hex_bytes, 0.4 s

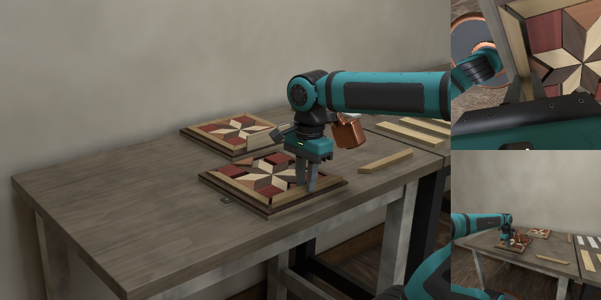R 188 569 1174, 0 100 0, -61 0 79, 22. Base. Camera 615, 0 38 92, 100 0 0

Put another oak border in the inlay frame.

80B833840800800800D2C800800800
